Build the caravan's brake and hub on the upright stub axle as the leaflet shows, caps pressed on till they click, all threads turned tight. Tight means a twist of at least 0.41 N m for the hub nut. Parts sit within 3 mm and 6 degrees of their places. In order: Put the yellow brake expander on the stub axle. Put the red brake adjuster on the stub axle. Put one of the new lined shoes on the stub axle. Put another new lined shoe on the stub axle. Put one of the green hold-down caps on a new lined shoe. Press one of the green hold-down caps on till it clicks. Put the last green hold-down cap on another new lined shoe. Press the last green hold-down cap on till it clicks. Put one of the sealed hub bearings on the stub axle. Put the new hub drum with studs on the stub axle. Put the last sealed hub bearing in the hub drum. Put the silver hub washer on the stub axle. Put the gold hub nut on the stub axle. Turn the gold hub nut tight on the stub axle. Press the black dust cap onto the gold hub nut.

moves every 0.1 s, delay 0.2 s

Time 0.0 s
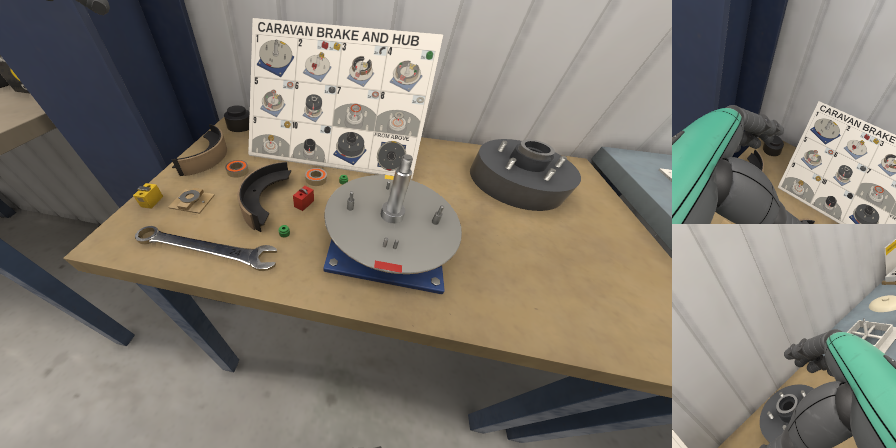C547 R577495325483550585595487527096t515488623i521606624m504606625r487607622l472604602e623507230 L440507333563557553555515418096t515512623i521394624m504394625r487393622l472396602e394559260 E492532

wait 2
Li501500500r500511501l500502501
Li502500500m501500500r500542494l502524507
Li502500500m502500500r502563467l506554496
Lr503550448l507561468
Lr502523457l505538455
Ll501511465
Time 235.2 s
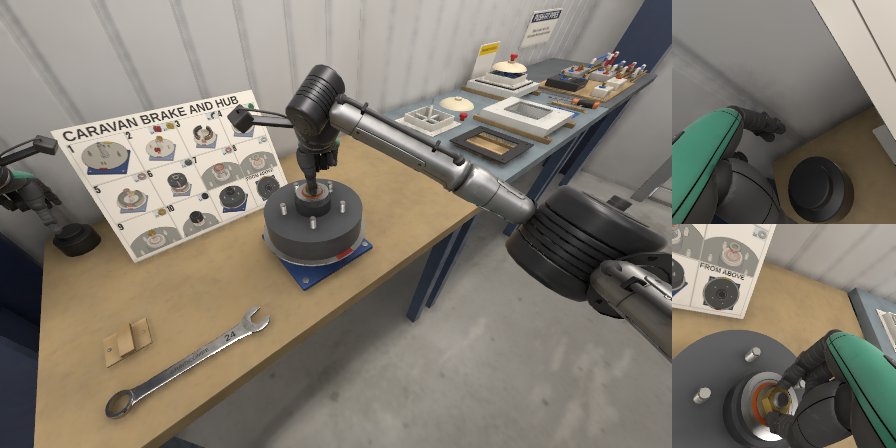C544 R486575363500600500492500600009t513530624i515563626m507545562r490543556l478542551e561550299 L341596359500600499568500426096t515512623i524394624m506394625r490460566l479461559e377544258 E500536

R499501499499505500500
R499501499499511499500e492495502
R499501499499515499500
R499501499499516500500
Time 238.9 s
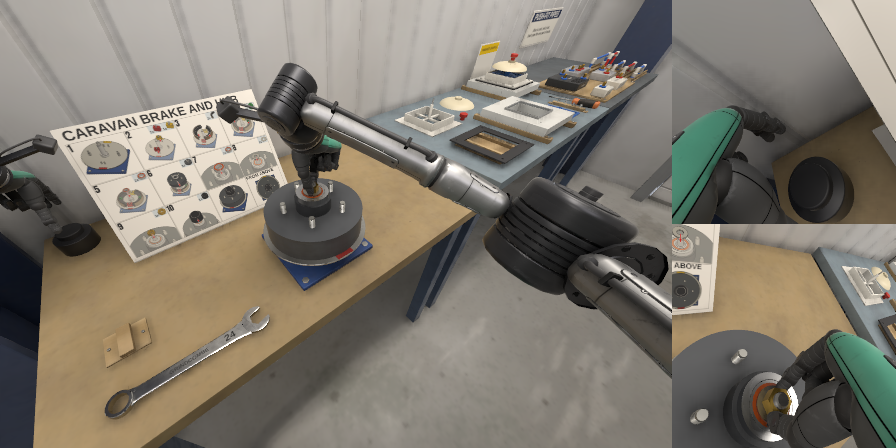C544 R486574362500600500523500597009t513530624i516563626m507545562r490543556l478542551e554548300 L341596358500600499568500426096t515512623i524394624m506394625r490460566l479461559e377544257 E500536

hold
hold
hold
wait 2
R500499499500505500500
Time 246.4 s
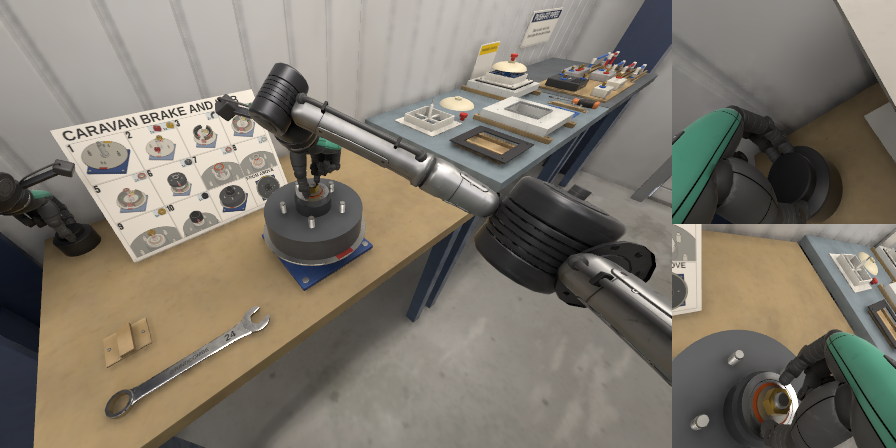C544 R486574363500600501533499594023t515520624i515573625m506543574r490540566l478539559e551548300 L341608358500600500568500426045t515484625i523424626m506424625r490460566l478461559e378547258 E500536

Lt501480497i499507499m500508498r500500497l501500497
Lt501478495i499509498m500510497r500500497
Lt502480496i499510498r500500497l501499497
Lt502479496i499512498m500512497r500500497
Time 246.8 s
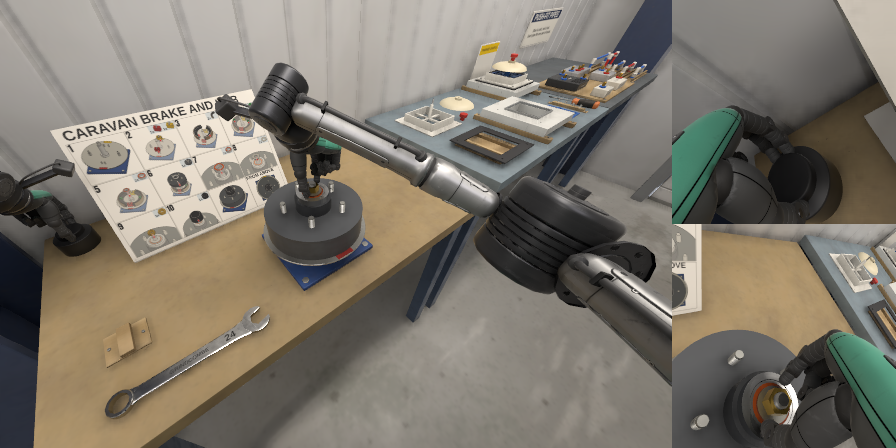C544 R486574363500600501533499594023t515520624i515573625m506543574r490540566l478539559e551548300 L341607358500600500568500426043t515483625i524425626m506424625r490460564l479461558e378547258 E500536

Lr500500497l500500498
Lr500500497l500500498
R501495500 L500495500
R501480500500499500500 L501482498t501479495r500499497l500499498
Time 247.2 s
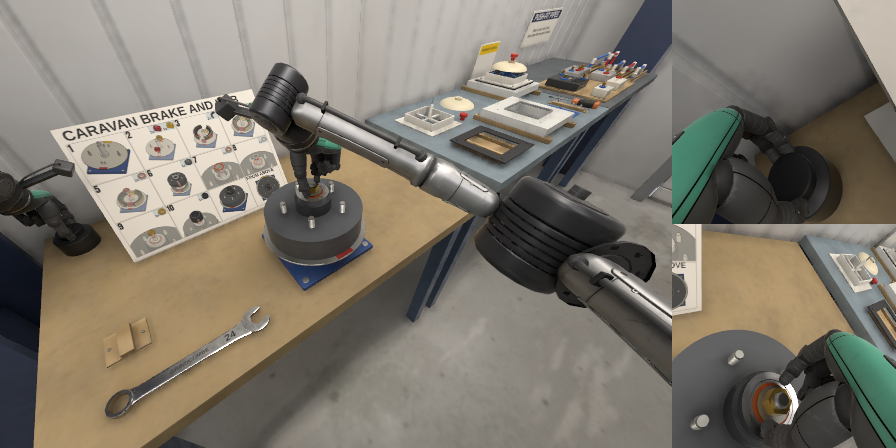C544 R486574363500600501533499594023t515520624i515573625m506543574r490540566l478539559e551548300 L341607358500600500568500426041t515482625i524426626m507425625r490460560l479460555e378547258 E500536

R505470504501499502500e507480503 L506472493500501500500
R519474513503500508500e525484502 L518473479500503500500
R533486523505501514500e540500498 L529480467500504500500r499499499l500499498
R541496528506501517500e543516493 L536485461499504500500
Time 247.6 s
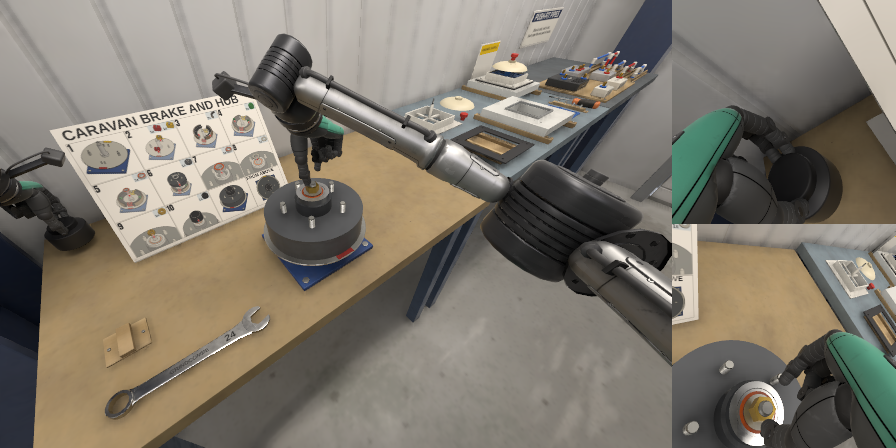C544 R489565365496600502532499595023t515520624i515573625m506543574r490540566l478539559e556542301 L344599355500600501566500425041t515482624i524426626m507425625r490459557l479459552e375543252 E500536

R543502530507502518500e541523489 L539487463499505500500
R543504531507502518500 L542488469499505499500t502479495r500499499
R543505531507502518500 L545488477499504499500
R542504531507502518500 L549485488499504499500
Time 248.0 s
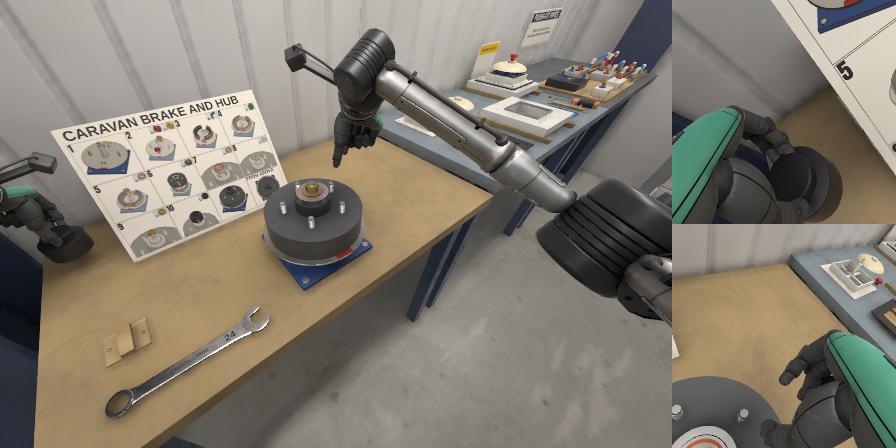C544 R503564376474596510534499594023t515520624i515573625m506543574r490540566l478539559e568548299 L358593341499600501562501421041t515482624i524426626m507426625r490458557l478458551e371537238 E500536

R542505530507502518500 L552484498499504499500
R542506530507502518500 L552484506499503499500
R540506529507502517500 L552484510499503499500
R535505525506502515500e512507491 L552485511500503499500
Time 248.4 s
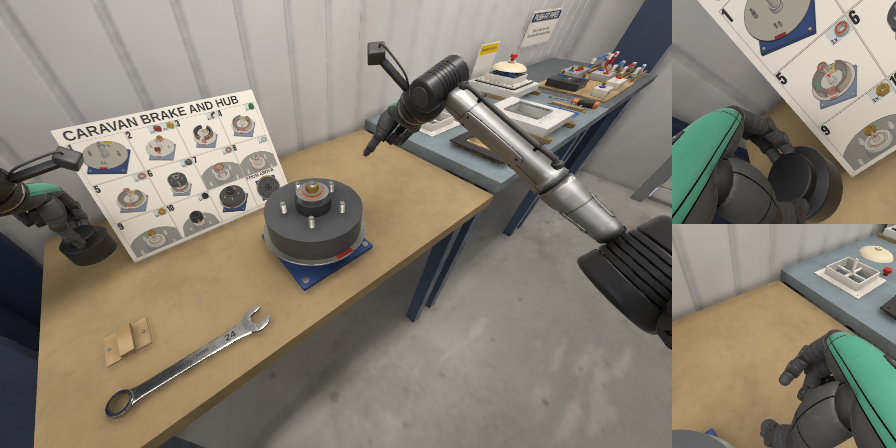C544 R522566391447582521536500593023t515520624i515573625m506543574r490540566l478539559e583557291 L381586338500600500557500418041t516482624i524426626m507426625r490458556l478458551e370535235 E500536

R526503519504502512500 L551485511500503500500
R513501509 L550484511500503500500
L551484511499503500500e512509536
R500500500501500500500 L550484511499503500500
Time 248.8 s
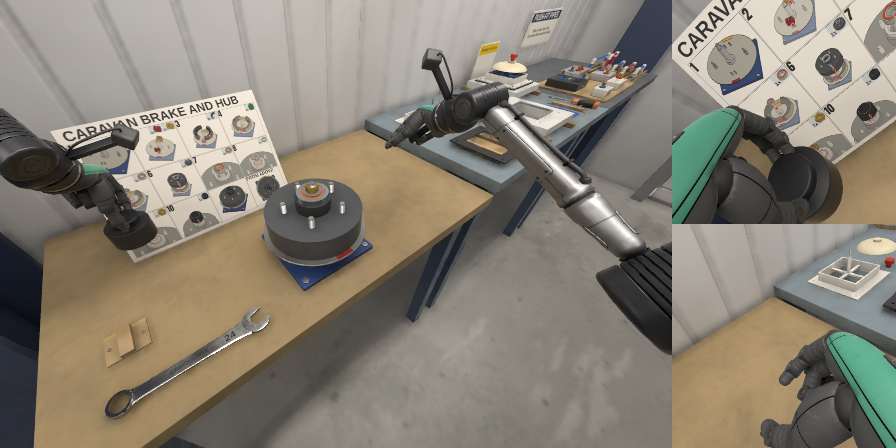C544 R532567400435571526538501593023t515520624i515573625m506543574r490540566l478539559e586559289 L400581342500600500554500416041t516482624i524426626m507426625r490458556l478458551e372539244 E500536

L550484511500503500500
L551485511500503500500
L551484510500503500500
L551484510500503499500e526499537
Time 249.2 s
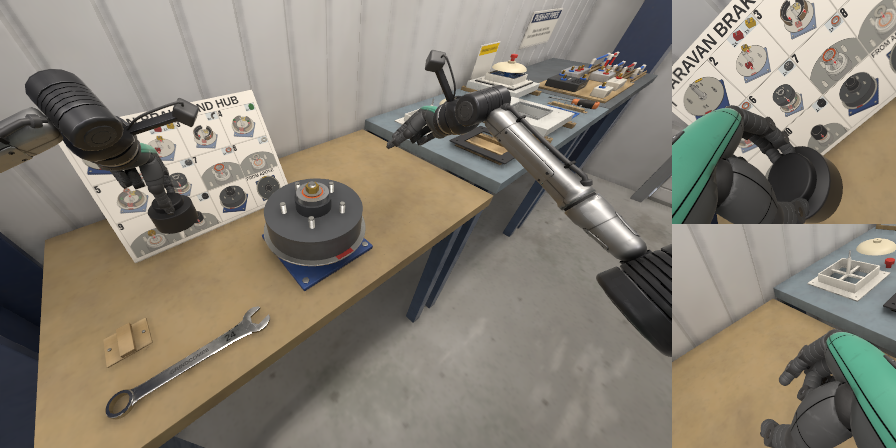C544 R533567400434571527538500593023t515520624i515573625m506543574r490540566l478539559e587559289 L422574347500600500551500414041t516482624i524426626m507426625r490458556l478458551e378543260 E500536

L550484511500503499500
L550484511500503500500
L551484510500503500500
L551484510500503500500
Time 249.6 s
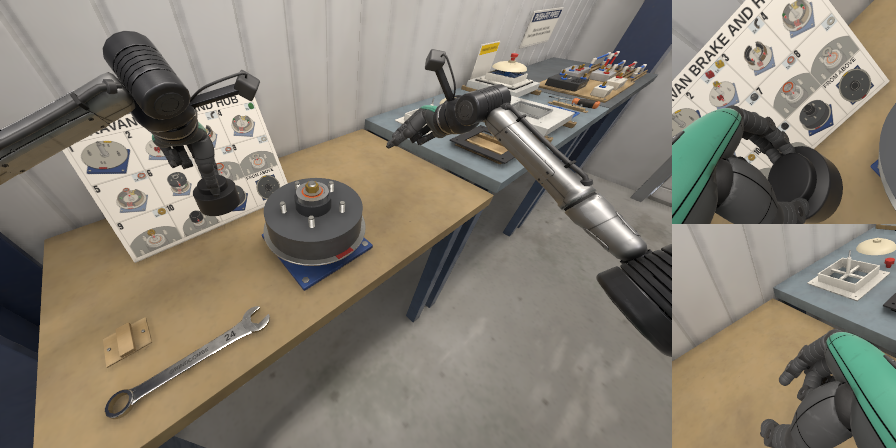C544 R532566400435571527538500593023t515520624i515573625m506543574r490540566l478539559e587559288 L446566352500600499547499411041t516482624i524426626m507426625r490458556l478458551e393543280 E500536

L551484510500503500500
L550484510e541488525
L550484510501502500500e541486521
L548485510501503500500e540488517
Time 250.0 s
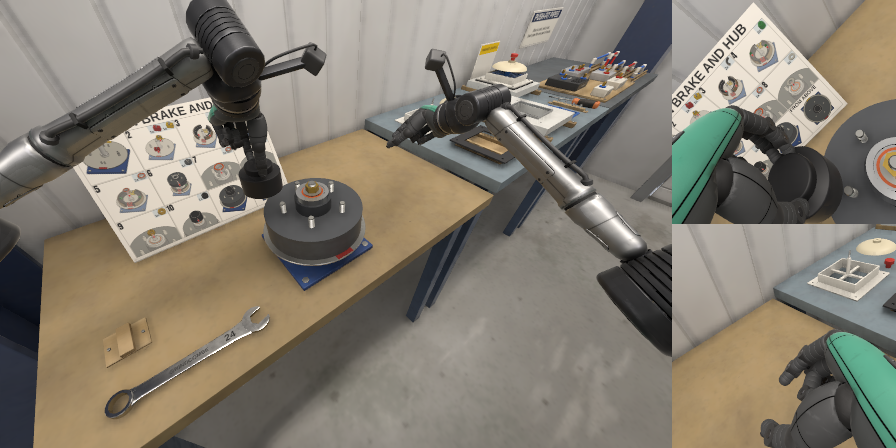C544 R532567400435571527538500593023t515520624i515573625m506543574r490540566l478539559e587559289 L465560357500600499543499410041t516482624i524426626m507426625r490458556l478458551e405541290 E500536

L542491508500503500500e536491513
L527504505e522498507
L513513503
L503510501501500499500
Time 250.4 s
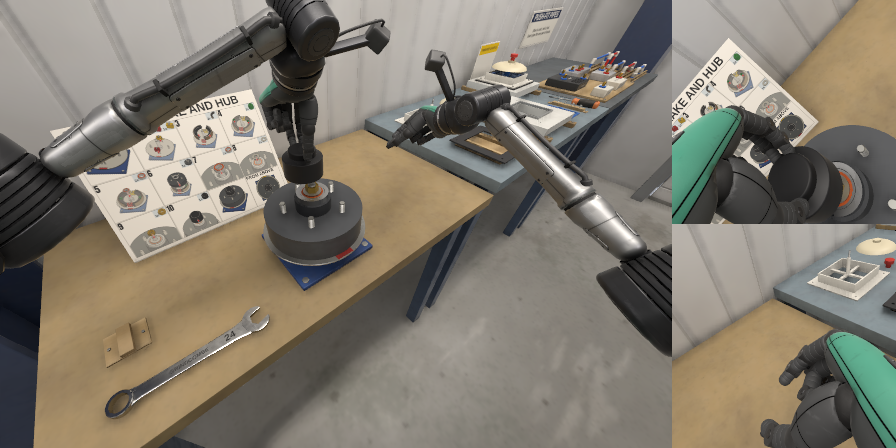C544 R532567400434571527538500593023t515520624i515573625m506543574r490540566l478539559e586559289 L484557361499600499540499408041t516482624i524426626m507426625r490458556l478458551e424536298 E500536

L500503500
hold
hold
L499506499501500499500
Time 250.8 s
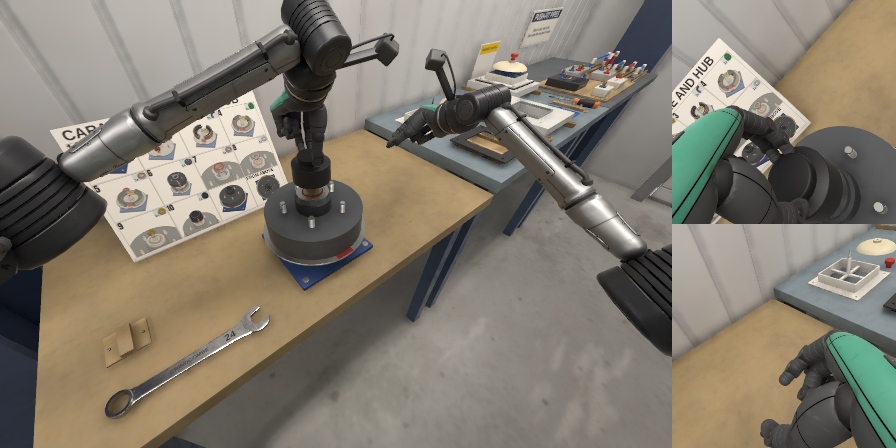C544 R532566400435571527538500593023t515520624i515573625m506543574r490540566l478539559e587559289 L486559361500600500540500408041t516482624i524426626m507426625r490458556l478458551e425537298 E500536

L498513499502500498500
L498516499
L499515500
L500512500
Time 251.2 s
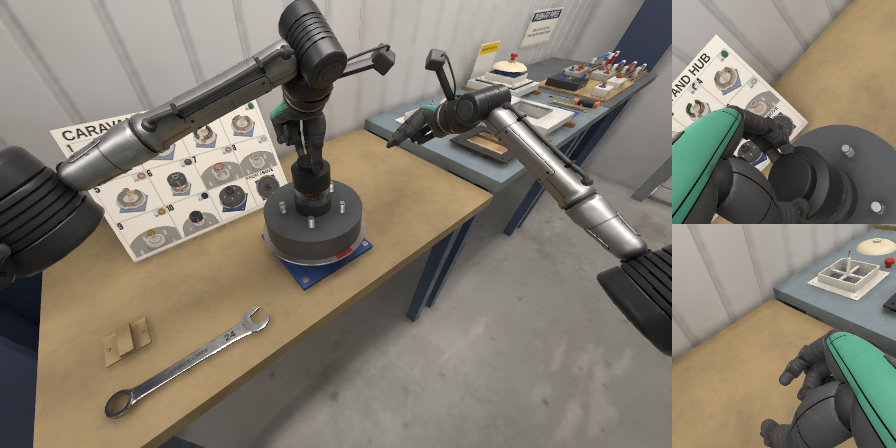C544 R533567400435571527538500593023t515520624i515573625m506543574r490540566l478539559e587559288 L485564361502600501540500408041t516482624i524426626m507426625r490458556l478458551e423540297 E500536

L500510499
L500508499
L500507500
L500504500
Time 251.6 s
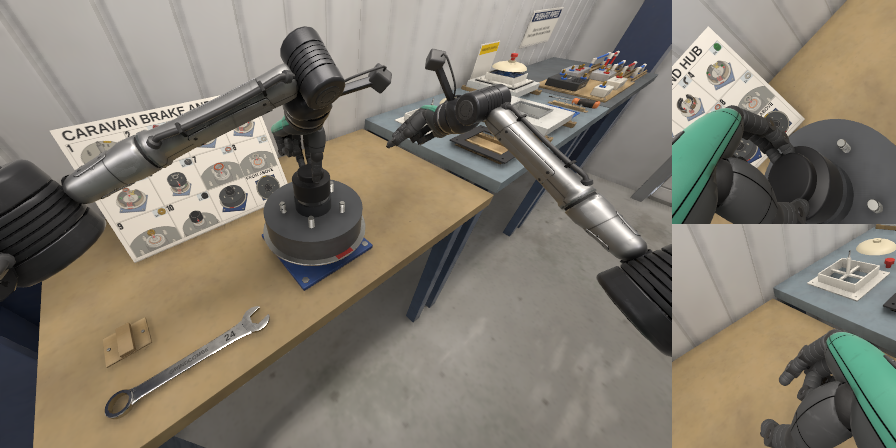C544 R532567400434571527538500593023t515520624i515573625m506543574r490540566l478539559e587559288 L485569361502600501540501408042t516483624i524426626m507425625r490458556l478458551e422542297 E500536

hold
hold
L500502500t503473494i498513497m499513496r500499500
L500504500t504460486i498521494m499520493l500500501
L500506499t505454482i497524493m499523492
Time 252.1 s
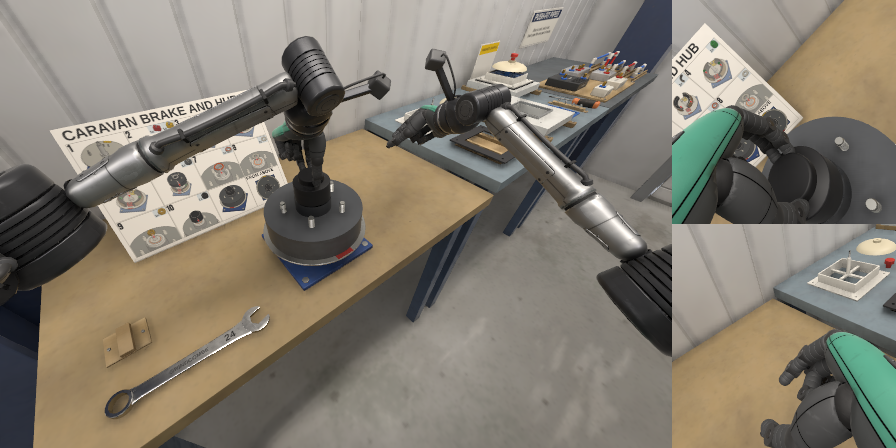C544 R532567400435571527538500593023t515520624i515573625m506543574r490540566l478539559e587559288 L485570361502600501540501408042t516483624i524426626m507425625r490458556l478458551e422543297 E500536

L500509499500500500500t505453481i497525492m499523491
L500511500
L499514500m500524491
L499515500
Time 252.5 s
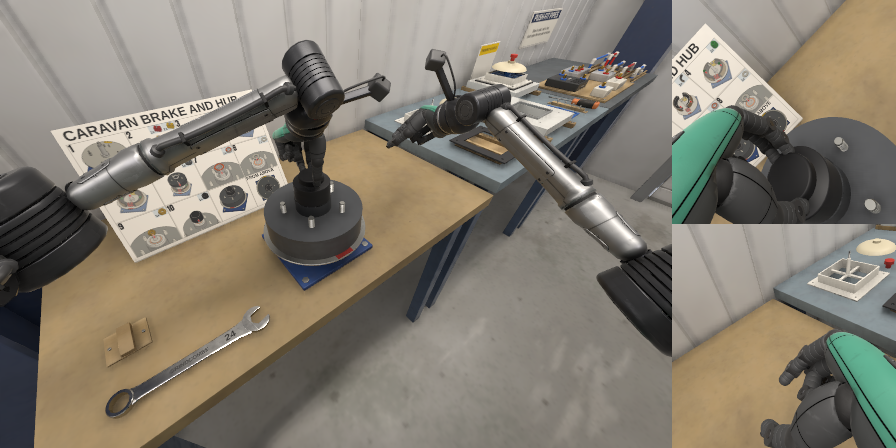C544 R532566400435571527538500593023t515520624i515573625m506543574r490540566l478539559e587559289 L485570361502600503540502408041t516482624i523426625m506426625r490457556l478458551e422544297 E500536

L499518500
hold
hold
hold
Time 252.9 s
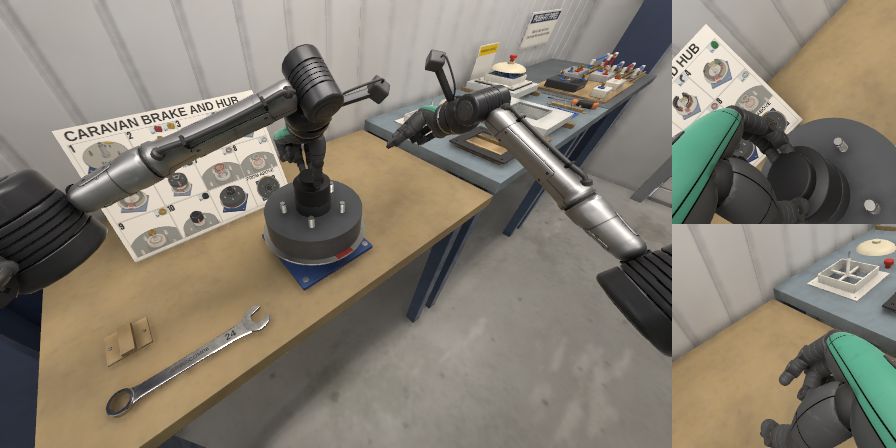C544 R532566400434571527538500593023t515520624i515573625m506543574r490540566l478539559e587559289 L485571362503600504540502408041t516482624i524426625m506426625r490457556l478458551e421544297 E500536

L500509500499500500500t501475494i499513498m500512497
L500502499t500499500i500500501m500501500
L500500500500501500500t500501500i500499500m500499500
Lt500502500i500499500m500499500
L500500499500500500500t500501500i500498500m500498500
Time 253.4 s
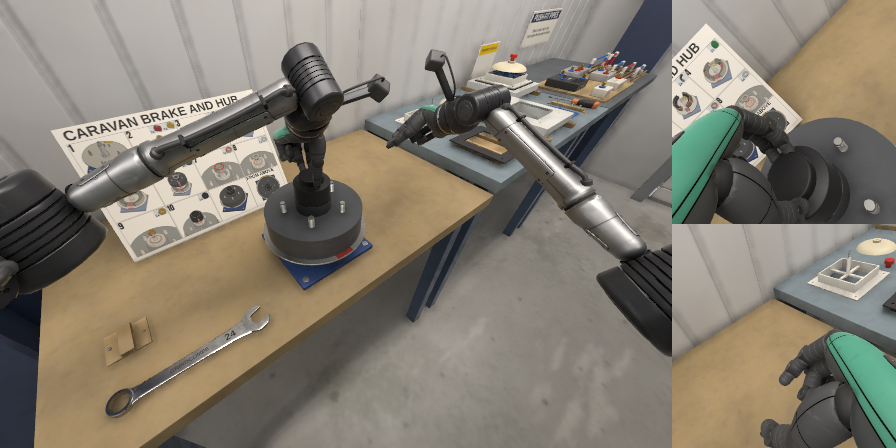C544 R532567400435571527538500593023t515520624i515573625m506543574r490540566l478539559e587559289 L485570361503600503540502408042t516482624i524425626m506425625r490457556l478458551e421544297 E500536

L500500499t500502500i500498500m500497500e499496500
Lt500508500i499492499m500491500r500502503l500501501
Lt499508500i499489499m500489500r500501503l501503503
Li500493500m500493500r500502507l501502506
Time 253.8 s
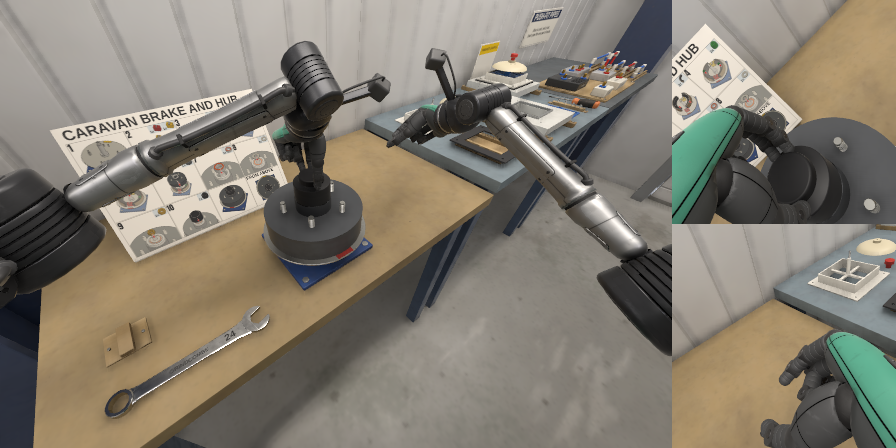C544 R532566400435571527538500593023t515520624i515573625m506543574r490540566l478539559e587559289 L485570361503600503540502408048t516485624i524423626m506422625r490457556l478458551e421544296 E500536

Lt499502500i500498500m500499500r500501505l500500504
Lr500500504l501500503
L500497500t500499500i500501500r500500502l500500502
L499484499r500500502l501501502
